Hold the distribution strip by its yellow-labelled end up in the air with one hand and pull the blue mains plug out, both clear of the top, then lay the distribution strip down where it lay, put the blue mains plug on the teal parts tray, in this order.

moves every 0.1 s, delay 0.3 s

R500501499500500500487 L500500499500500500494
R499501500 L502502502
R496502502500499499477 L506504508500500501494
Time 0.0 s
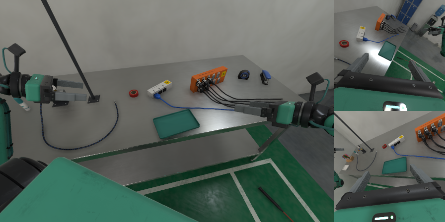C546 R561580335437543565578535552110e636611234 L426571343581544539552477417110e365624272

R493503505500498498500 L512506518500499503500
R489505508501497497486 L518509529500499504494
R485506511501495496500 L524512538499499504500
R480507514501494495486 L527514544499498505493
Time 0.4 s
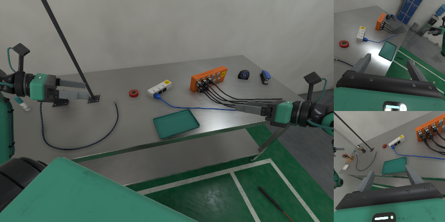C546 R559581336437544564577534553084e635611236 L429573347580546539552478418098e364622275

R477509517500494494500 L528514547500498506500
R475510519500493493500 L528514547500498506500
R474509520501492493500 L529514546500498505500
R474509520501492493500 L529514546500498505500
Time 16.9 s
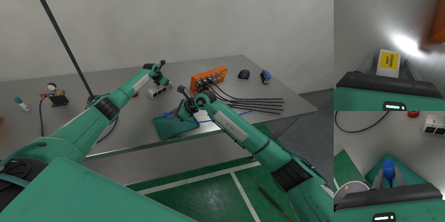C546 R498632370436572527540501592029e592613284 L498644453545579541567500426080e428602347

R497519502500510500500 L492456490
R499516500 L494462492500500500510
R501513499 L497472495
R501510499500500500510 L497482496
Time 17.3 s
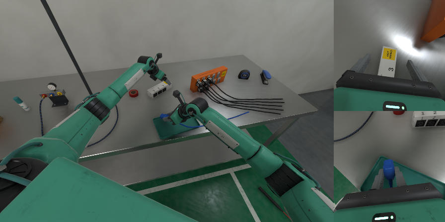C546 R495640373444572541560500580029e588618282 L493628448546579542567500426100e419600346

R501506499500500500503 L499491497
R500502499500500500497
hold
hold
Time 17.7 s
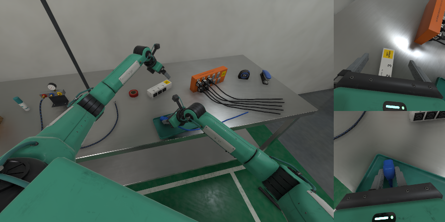C546 R495645373445572542561500579039e587619281 L491618446545579542567500426110e416597347

hold
R501501498500500500506
hold
R500500499500500500508
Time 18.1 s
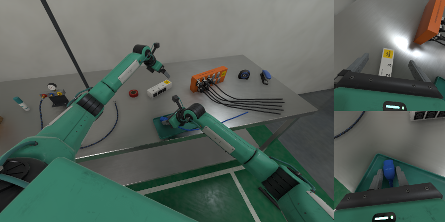C546 R495645373445572542561500579036e588619281 L491617446546579541567500426110e417597347

R500500499
R500500499501500500510
hold
R501500499500500500512
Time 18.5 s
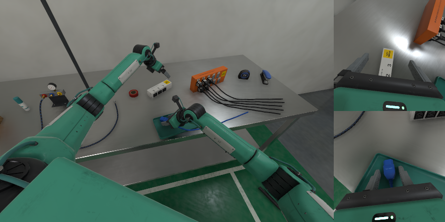C546 R495645373445572542561500579050e587619281 L491617446546579541567500426110e417597347

hold
hold
hold
hold
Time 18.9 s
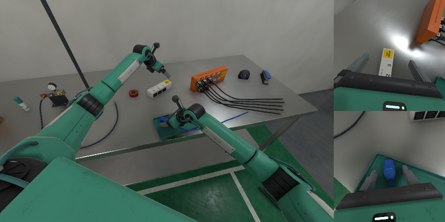C546 R495645373445572543561500579072e588619281 L491617446546579541567500426110e417597347

hold
L500501499
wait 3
R502495497
R505489495
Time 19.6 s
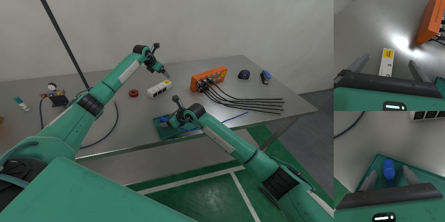C546 R495645373445572542561500579072e588619281 L491618446546579541567500426110e417597347

R509479493 L501499499
R512471491500499500513
R515463489
R515459487500500500515
R514460488
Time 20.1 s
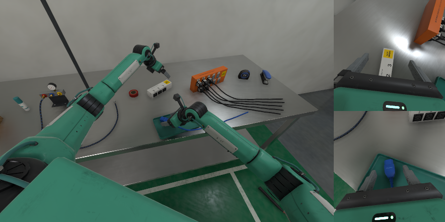C546 R498639371445572542561500579073e592617281 L491618447546579541567500426110e417597347

R512466490500500500513
R509476493
R506484495
R503492497
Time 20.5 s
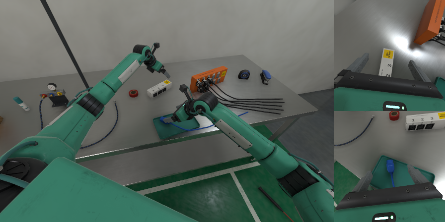C546 R503623367445572543561500579107e599611282 L491617447546579541567500426110e417597347

hold
hold
hold
hold
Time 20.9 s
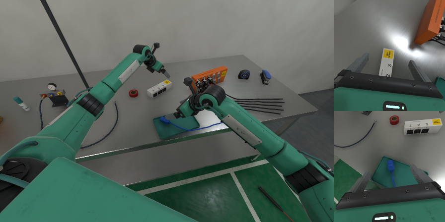C546 R505617365445572542561500579110e600609282 L491618447546579541567500426110e417597347

hold
hold
hold
hold
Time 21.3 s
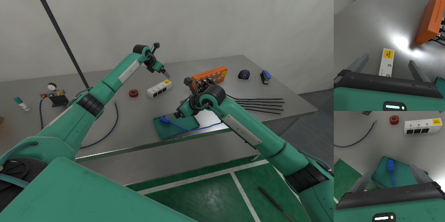C546 R505617365445572542561500579110e600609282 L491618447546579541567500426110e417597347

hold
hold
hold
hold
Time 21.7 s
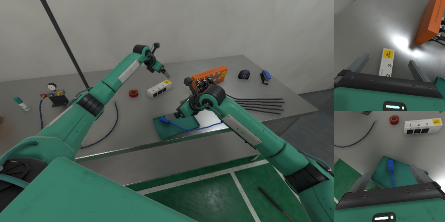C546 R505617365445572542561500579110e600609282 L491618447546579541567500426110e417597347

done
